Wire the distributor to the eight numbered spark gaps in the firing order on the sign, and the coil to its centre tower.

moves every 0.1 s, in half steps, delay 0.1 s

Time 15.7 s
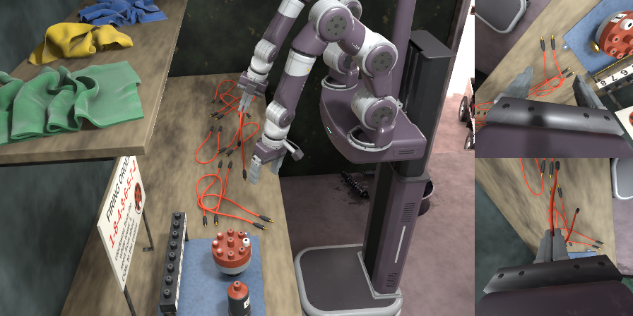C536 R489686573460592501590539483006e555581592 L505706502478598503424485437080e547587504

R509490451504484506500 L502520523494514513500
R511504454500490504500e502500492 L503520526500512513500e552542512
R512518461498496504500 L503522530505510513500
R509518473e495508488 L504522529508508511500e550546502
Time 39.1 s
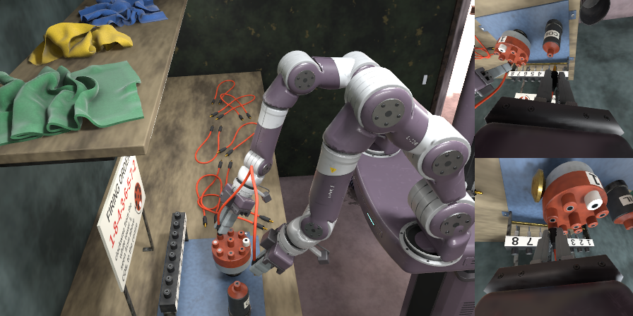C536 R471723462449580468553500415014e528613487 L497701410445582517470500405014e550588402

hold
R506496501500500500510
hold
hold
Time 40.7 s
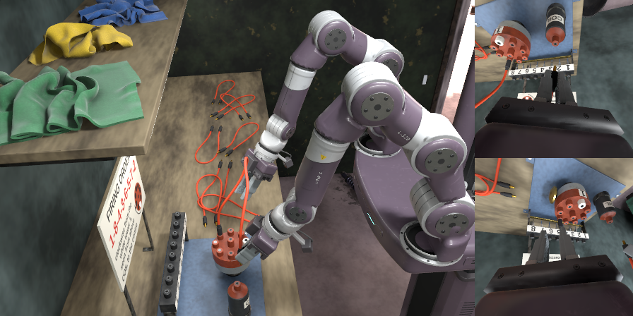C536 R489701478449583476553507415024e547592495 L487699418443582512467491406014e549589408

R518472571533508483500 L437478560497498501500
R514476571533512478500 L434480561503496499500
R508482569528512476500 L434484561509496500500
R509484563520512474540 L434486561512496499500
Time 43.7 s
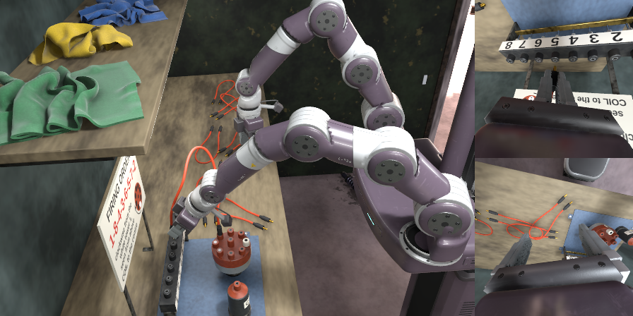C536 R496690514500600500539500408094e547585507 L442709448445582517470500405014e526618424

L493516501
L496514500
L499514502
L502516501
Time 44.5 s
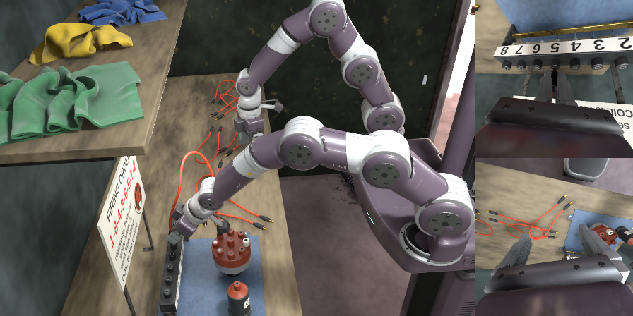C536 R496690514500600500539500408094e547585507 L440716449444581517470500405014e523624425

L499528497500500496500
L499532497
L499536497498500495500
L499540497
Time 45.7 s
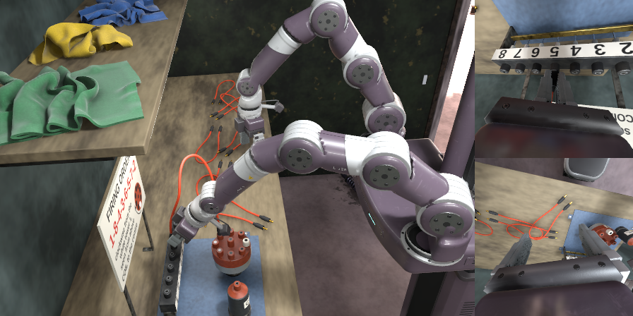C536 R496690514500600500539500408094e546585507 L440718449444581517470500405014e523626425

hold
hold
L502496496500500500510
hold
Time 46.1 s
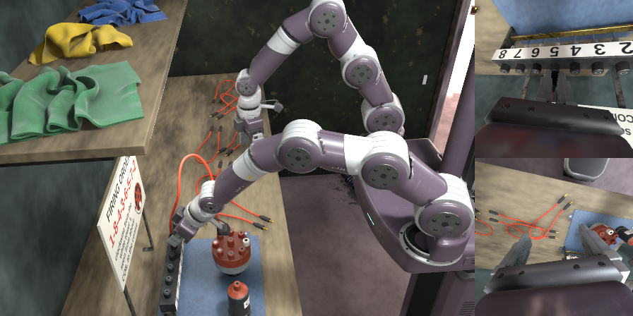C536 R496690514500600500539500408094e547585507 L440718449445582517470500405014e523625425

hold
hold
L505496498
L513486497
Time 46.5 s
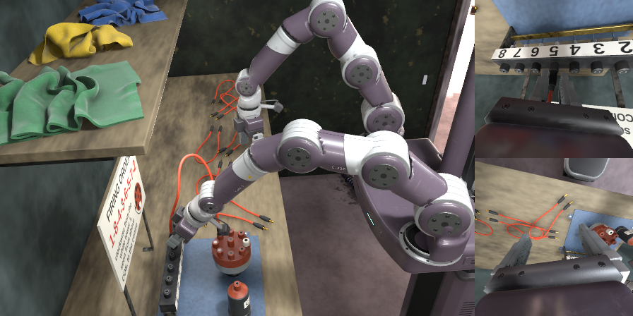C536 R496690514500600500539500408094e547585507 L440718449445582517470500405024e523625425

L522472495
L530462493
L538456490
L544452488
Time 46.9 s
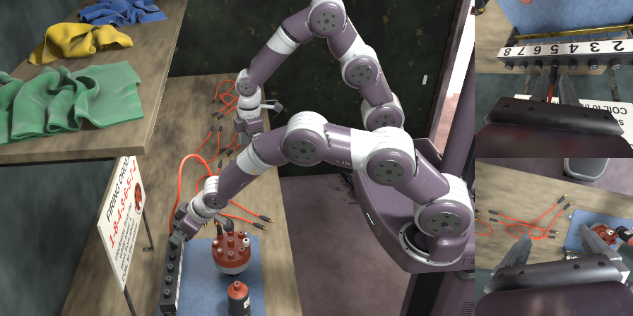C536 R496690514500600500539500408094e547585507 L443713448445581517470500405024e526619424

L551452483
L564450474499502497500
L577448462496506496500
L582460447491510491500
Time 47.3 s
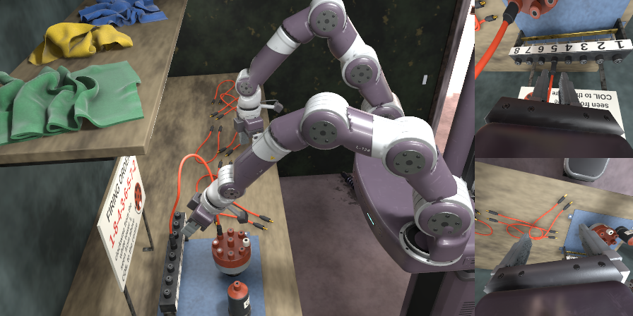C536 R496690514500600500539500408094e547585507 L454702445445582517470500405024e535608422

L584476434487514489500
L582488429487518487500
L582494424487520485500
L581500422489520486500
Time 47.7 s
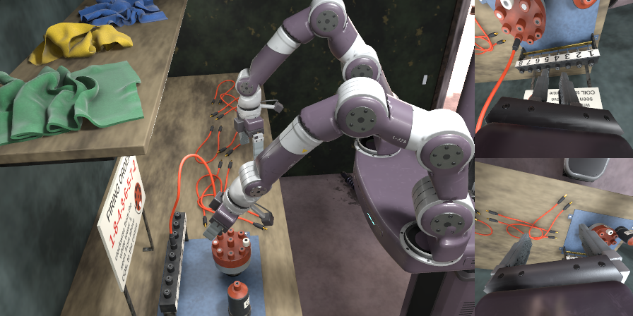C536 R496690514500600500539500408094e547585507 L471696433452586516460495408024e549598414

L581502422491518487500
L579504421493518488500
L579506421495516487500
L578506423499514488500e529484468
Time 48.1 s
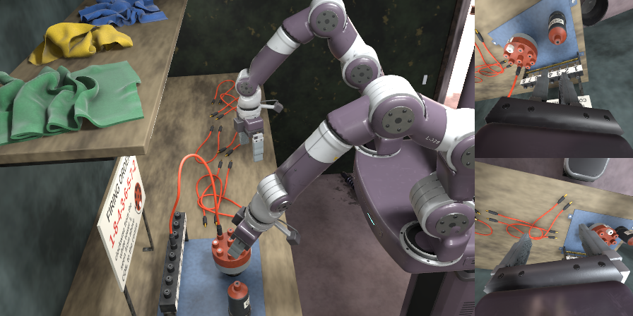C536 R496690514500600500539500408094e547585507 L487696417462591517447494415024e559595407

Re497500501 L576504422500512491500e521476466
L573504424503508495500e519478467
Re500502500 L568506431504504497500e516482468
L552502445503502499500e512486475
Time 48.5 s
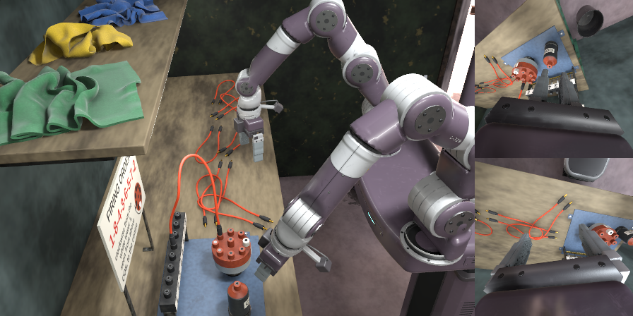C536 R496690514500600500539500408094e546585507 L503697401469592521440498420024e566591400

Re500504500 L539502461e505492480
L521500479501500498500
hold
hold
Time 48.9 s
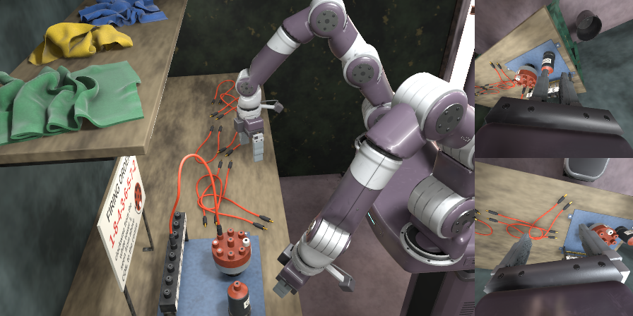C536 R496690514500600500539500408094e546585507 L511697392469592524439500421024e568589396

hold
hold
hold
B500498500
B501491500
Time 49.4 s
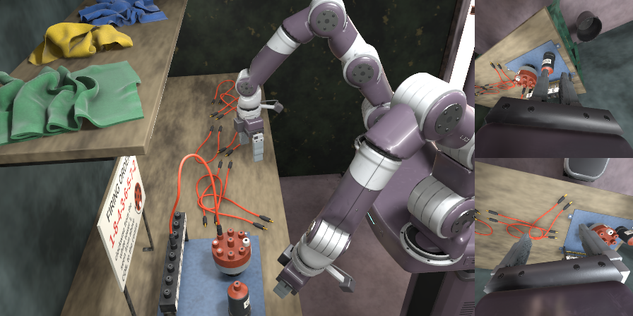C536 R496690514500600500539500408094e546585507 L511697392469592524439500420024e568589396

B502481500
B503471500
B504462500
B505454500
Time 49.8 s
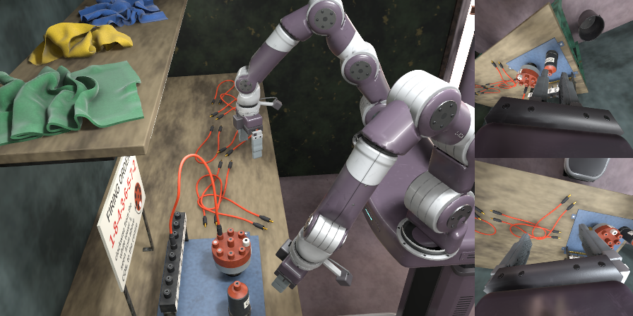C536 R495690520500600501539501408094e545585514 L510698398469592524439501420024e567589403

B506447500
B507441500
B507436500
B507433500
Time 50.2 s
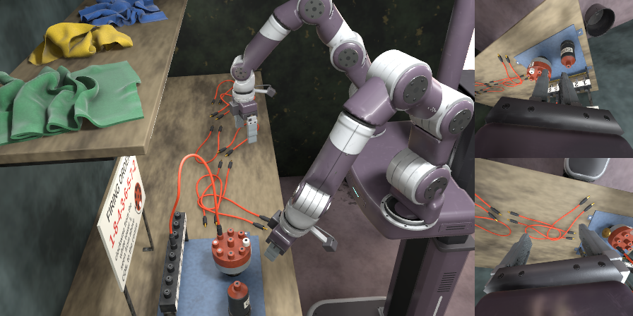C536 R491690543500600500539500408094e542585536 L507697421469592524439500420024e563589425

B507431499
B508431499
B508432500
B507435500
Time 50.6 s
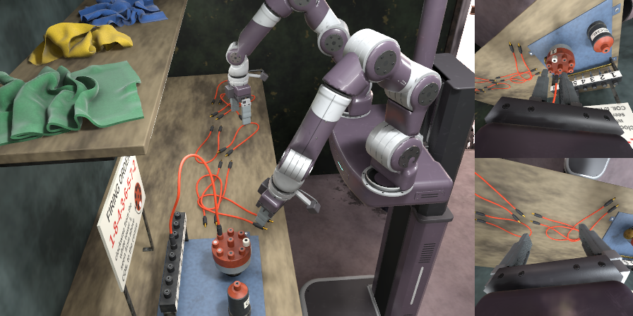C536 R487690572500600500539500408094e538585565 L502697451469592524439500421024e559589454

B506439500
B506444500
B506451500
B505459500
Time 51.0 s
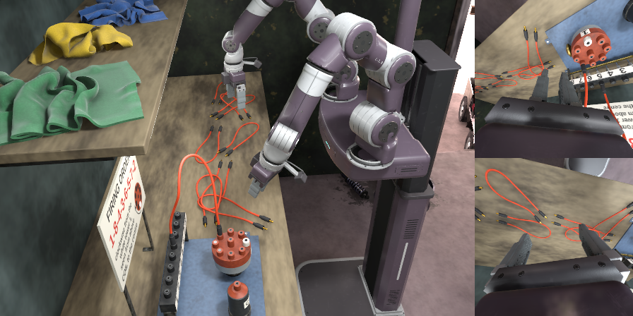C536 R483690599500600500539500408094e534585591 L498697477469592523439500421024e555589480

B503467500
B502476500
B501487500
hold
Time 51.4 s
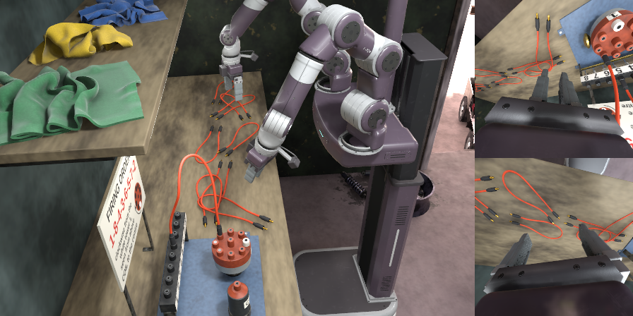C536 R481690614500600500539500408094e532585606 L496697492469592523439500421024e553589495

hold
hold
hold
hold
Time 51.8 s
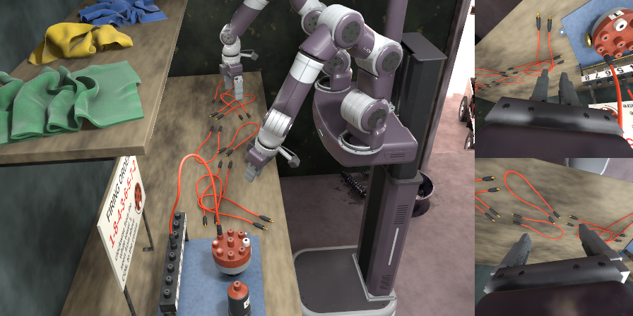C536 R481690614500600500539500408094e531585607 L496697492469592524439500420024e553589496

hold
hold
hold
R493514492500500500460
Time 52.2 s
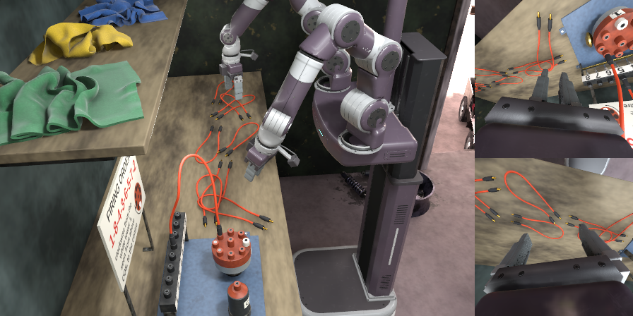C536 R481690614500600500539500408094e531585607 L496697493469592524439500421024e553589496

R481534488500500500460
R469558482500502500460
R461574476500502500469
R454584471499502502500
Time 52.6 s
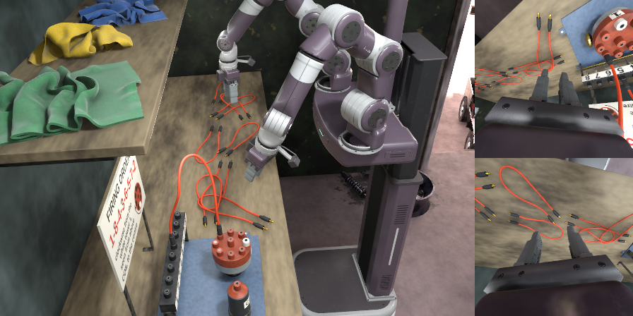C536 R477697612500600500538500408042e525590606 L496697492469592524439500421024e553589496

R452588467499504502500
R452590467499504502500
R452590467501504503500
R451590469501504503500
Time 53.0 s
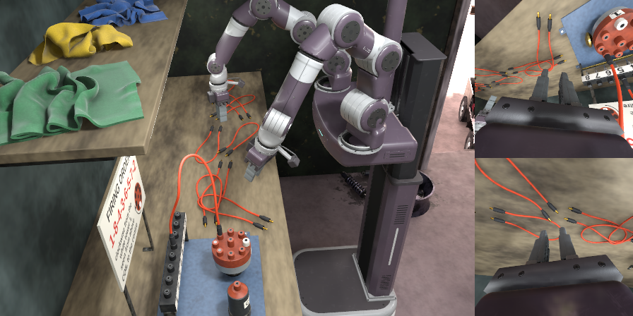C536 R467716605501600500536500407023e510604604 L496697492469592524439500421024e553589496

R451590469499506502500
R452588470499506502500
R456582472499506502500
R464564478
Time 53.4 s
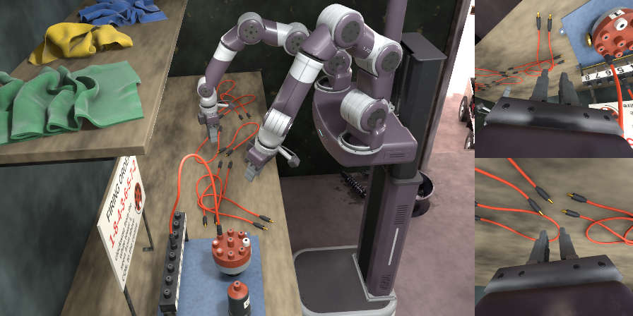C536 R456736599501600500533500405023e499624599 L496697492469592524439500421024e553589496

R475544483500502504500
R487520491500502504500
hold
R500498500
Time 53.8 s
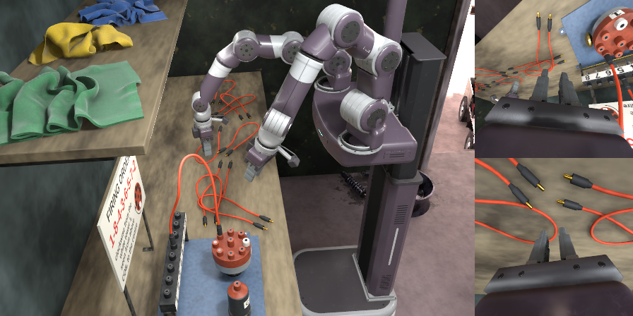C536 R450746595500600500530500405023e496636597 L496697492469592524439500421024e553589496

hold
hold
hold
hold
R503508499500494500500
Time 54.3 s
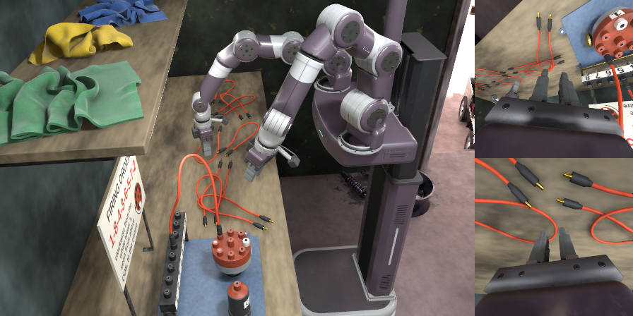C536 R450746595500600500530500405023e495636597 L496697492469592524439500421024e553589496

R503522499500488500500
R503530499498486499500
R503532499498486499500
R501528498500490500500
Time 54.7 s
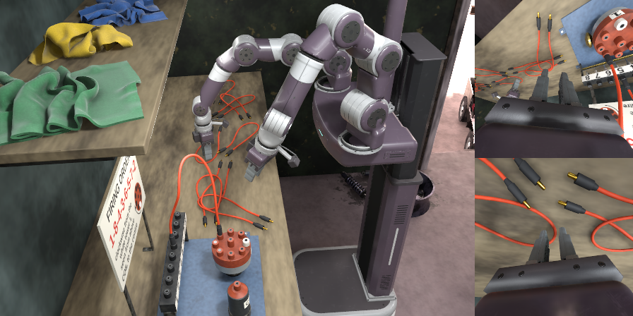C536 R450751595500600500538499407023e495639597 L496697492469592524439500421024e553589496

R503524499
R502520501
R502518501
R502510501
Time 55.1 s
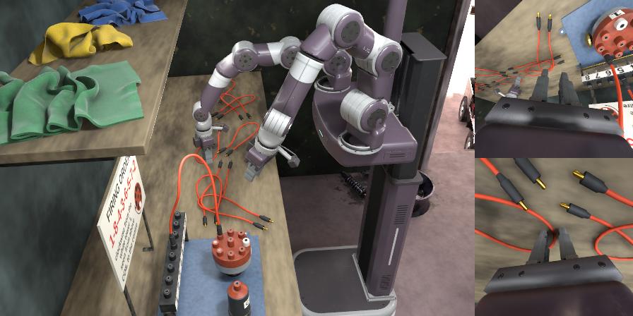C536 R450757595501600500541500409023e494645597 L496697492469592524439500421024e553589496

hold
R500498500
R502498501499498502477
hold
R502498501500500500500
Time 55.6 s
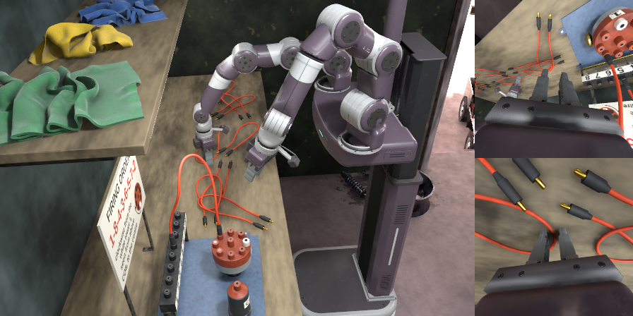C536 R450758595500600500541500409022e494646597 L496697492469592524439500421024e553589496

hold
hold
hold
R503478499
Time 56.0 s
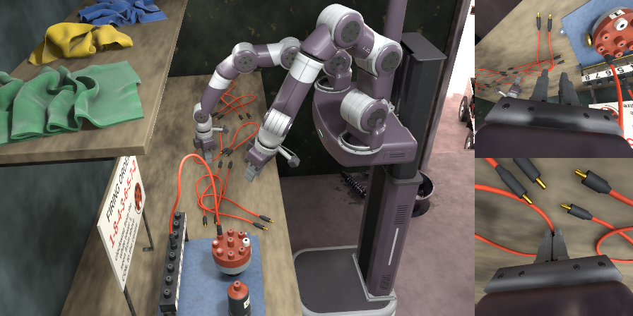C536 R450758595500600500541500409006e494646597 L496697492469592524439500421024e553589496

R504458497
R504442496502494501500
R509436495501488503500
R511432496500480504500
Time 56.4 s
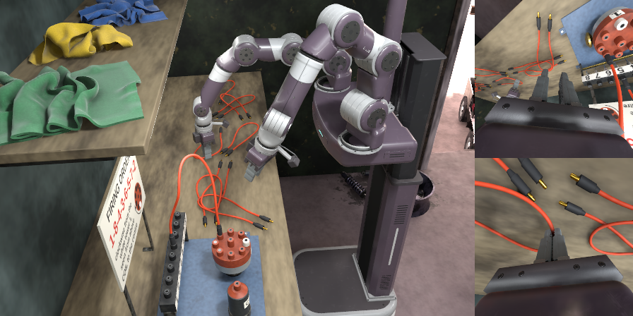C536 R450749594499600500544501410006e495639597 L496697492469592524439500421024e553589496

R512432499502472505500
R512430499503468508500
R513430500505466509500
R513432500505464509500
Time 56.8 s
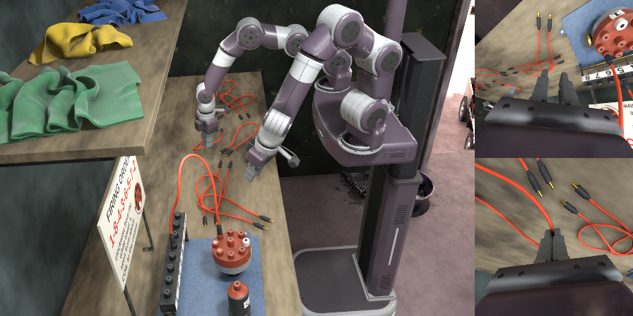C536 R452734594493600501561505421006e499624596 L496697492469592524439500421024e553589496

R514432498505464509500
R513432500505464509500
R513434500506464510500
R513436500507464508500
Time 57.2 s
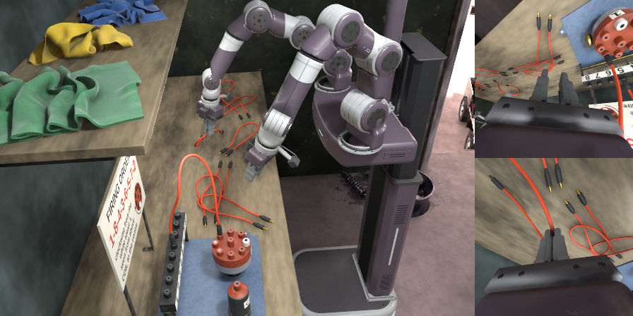C536 R455720593486599501579512440006e506611596 L496697492469592524439500421024e553589496

R513436500507464508500
R513436502509464509500
R513438502509466509500
R513438500509466509500
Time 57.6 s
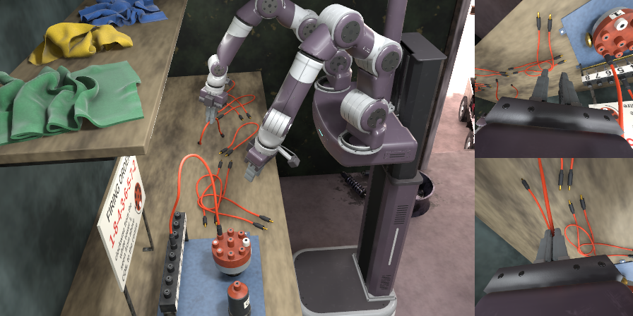C536 R457707593478598503591521465006e515599596 L496697492469592524439500421024e553589496

R513436500509466509500
R513436500511466510500
R513436500511464510500
R513436500512464508500
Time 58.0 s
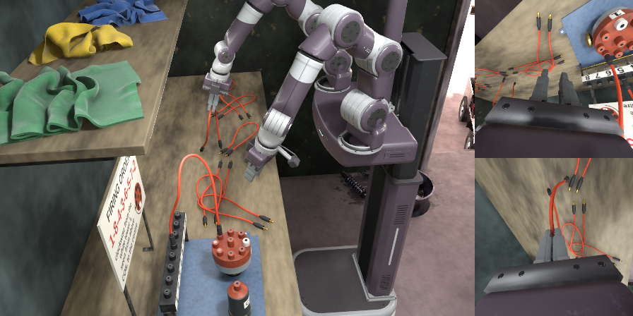C536 R460693593470595503595530491006e525590596 L496697492469592524439500421024e553589496

R513438500512466508500
R513438500513468509500
R513436500513468509500
R516436499513466509500
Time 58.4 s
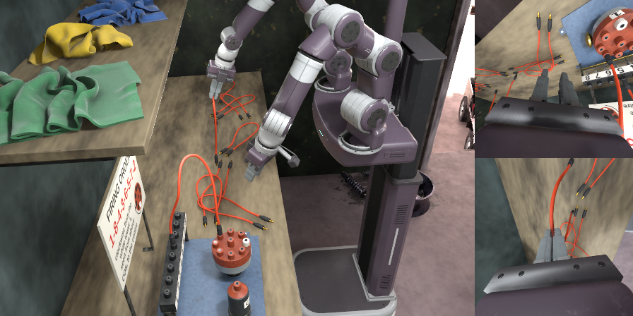C536 R462680593463593503592536518006e536583597 L496697492469592524439500421024e553589496

R517438497513466509500
R519440494513466509500
R522440486512466508500
R532446471508466506500
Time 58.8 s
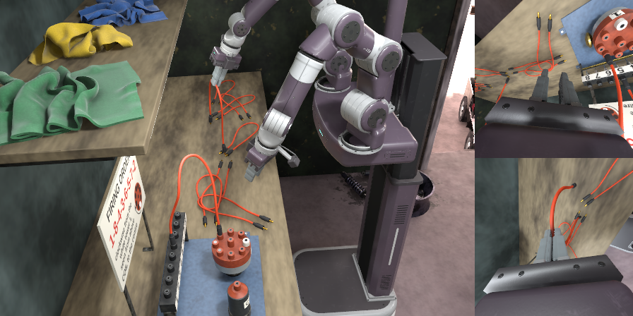C536 R466667592456590502581538544006e547577598 L496697492469592524439500421024e553589496

R544456457504466504500 L504498502500500500540
R551484438496474500500 L508504506496502496540
R558512424486486493500 L513510513490504493540
R559528416481492488500 L518520522483506489517
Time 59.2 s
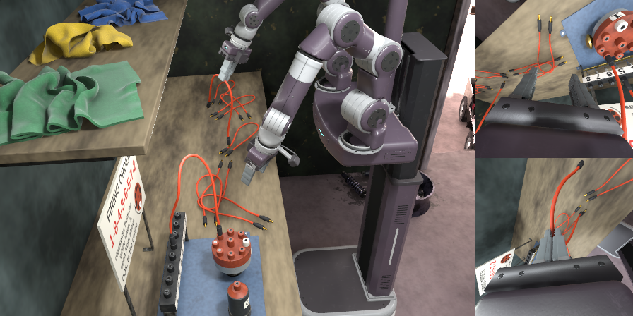C536 R475661581455589493569540560006e559574598 L497698493472593522438500421064e552589496

R557536416480494486500 L524528532477508489500
R554540422480496486500 L526530537472512493500
R551542429482496487500 L527532540473514500500
R543544441486496488500 L528532543479514505500
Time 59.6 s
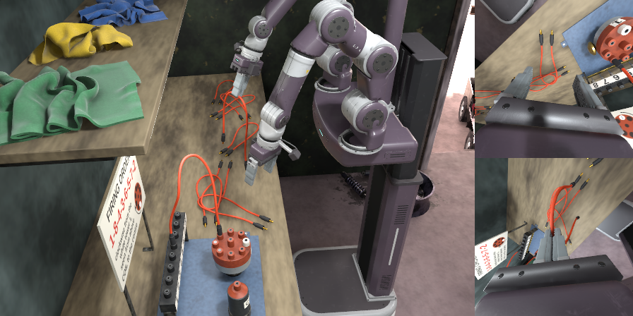C536 R486669564463591480571541558006e560574596 L502704500478597506433490427080e548587501

R533548456489496490500 L528530543486514511500
R519550476 L525528544490512515500
R509548491e480506490 L525528544497510516500e552540521
R504534500e473508487 L524526543504508515500e541536511
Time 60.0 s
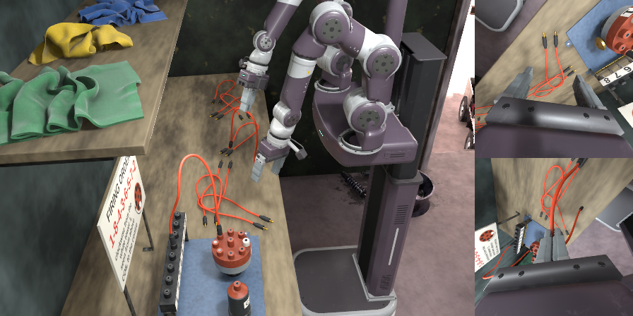C536 R492679556469591474571540557006e555576593 L507711509470595498428476435080e549590508

R502520501e482500491 L519522538511506514500e519526507
R499512502e486500493 L517522542516504512500e494518508
R501514503 L521528548523502511500e469520509
R501512503 L526530551529498510500e448526510
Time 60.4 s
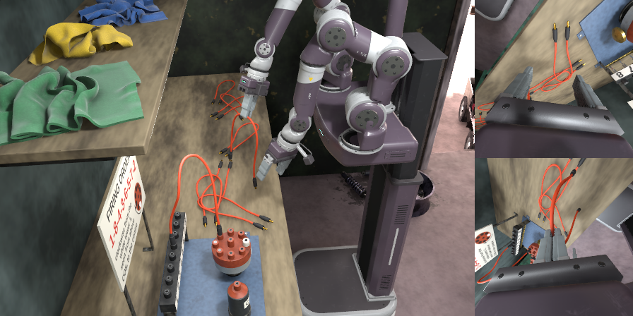C536 R492684557469591474572540557006e551577591 L511717517461592507428474436080e553596510

R499512502 L524528550535494506500e443532507
R502512501e489502495 L523524545537492502500e442536500
R502512501502500501500 L521522539534492499500e447538499
R502512501 L516516530528492498500
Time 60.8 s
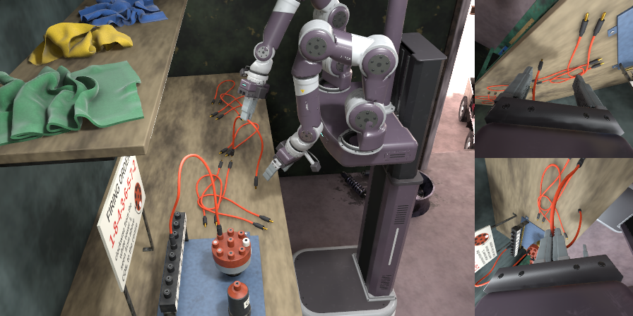C536 R492686557469591474572540557006e549579590 L516723528456586527432488428080e542603512

R502512501 L512512521521492497500
R502508501 L507506512514494498500
R502504501
hold
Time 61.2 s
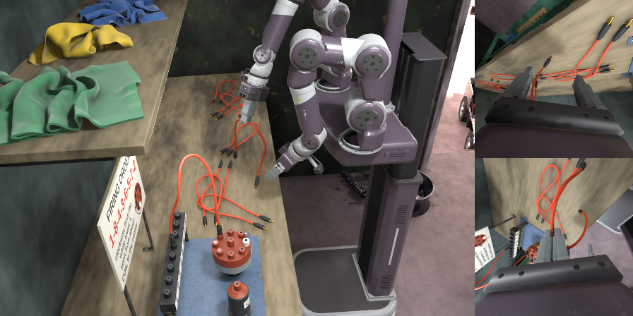C536 R492689557469592475572540557006e547580589 L518725532456582536435499424080e536608512

hold
hold
hold
hold
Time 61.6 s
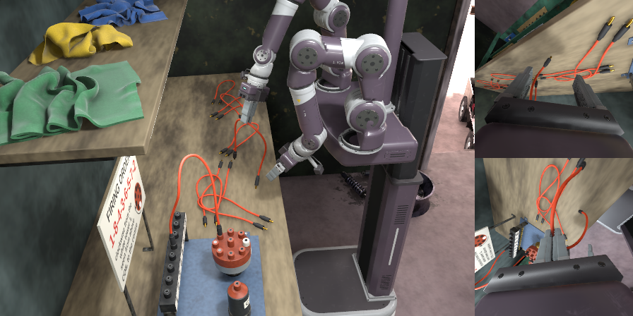C536 R492689557469592475572540557006e547580589 L518725532456582536435499424080e536609512

hold
hold
L502500501
hold
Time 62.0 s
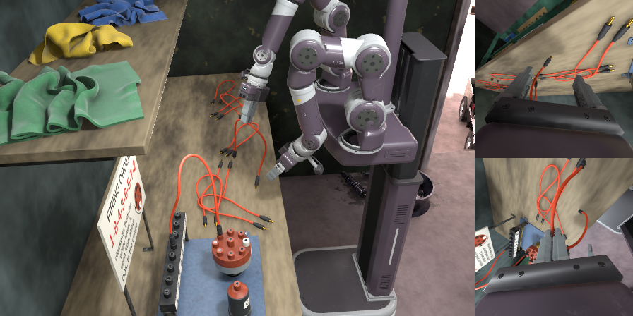C536 R492689557469592475572540557006e547580589 L518725532456582536435499424080e536609511

hold
L502498501
hold
hold
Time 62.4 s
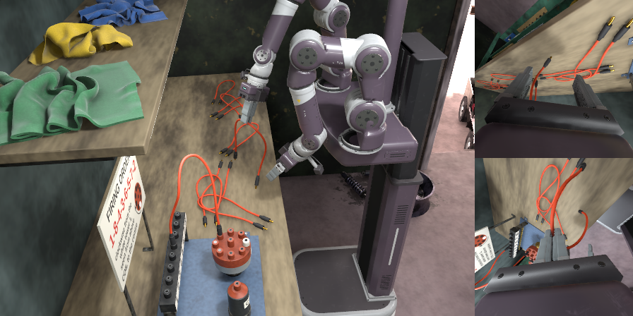C536 R492689557469592475572540557006e547580589 L518725532456582536435499424080e536609512

hold
hold
hold
hold
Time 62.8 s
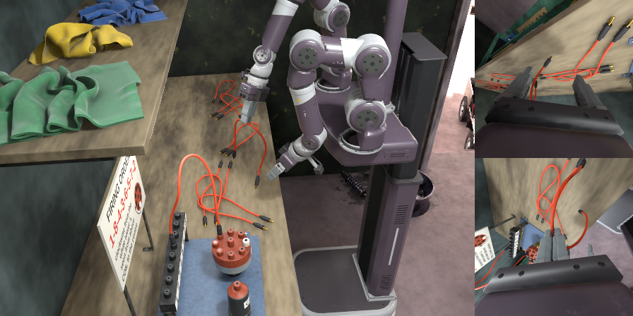C536 R492689557469592475572540557006e547580589 L518725532456582536435499424080e536609512

hold
hold
hold
hold
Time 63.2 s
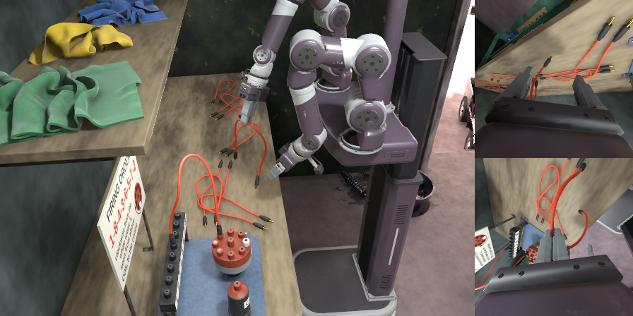C536 R492689557469592475572540557006e547580589 L518725532456582536435499424080e536609512

hold
hold
hold
hold
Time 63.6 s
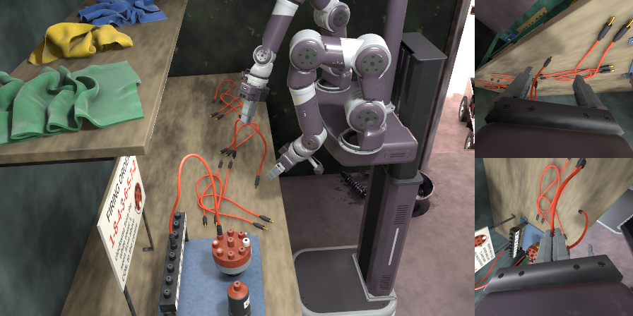C536 R492689557469592475572540557006e547580589 L518725532456582536435499424080e536609512

hold
hold
hold
hold
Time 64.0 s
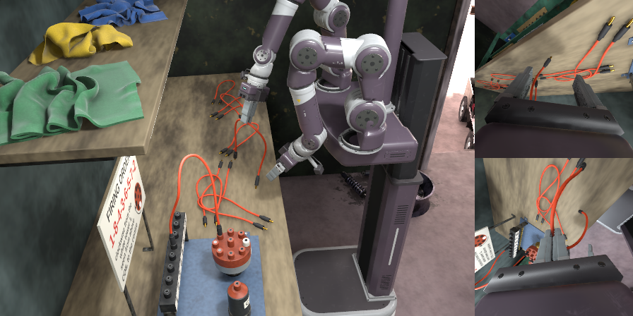C536 R492689557469592475572540557006e547580589 L518725532456582536435499424080e536609512

hold
hold
hold
hold
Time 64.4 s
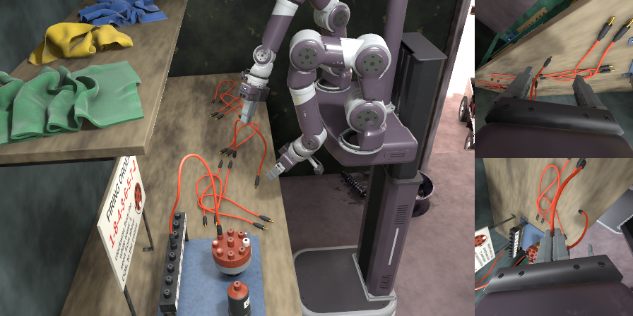C536 R492689557469592475572540557006e547580589 L518725532456582536435499424080e536609512

hold
hold
hold
hold
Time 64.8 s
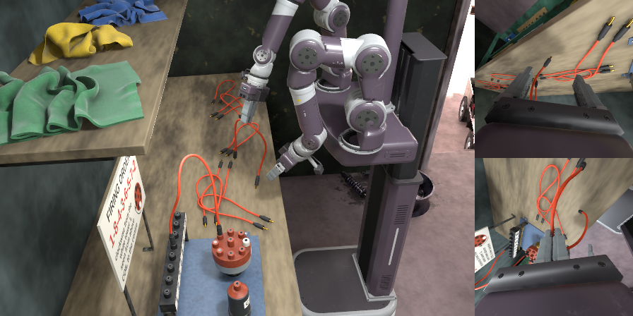C536 R492689557469592475572540557006e547580589 L518725532456582536435499424080e536609512

hold
hold
hold
hold
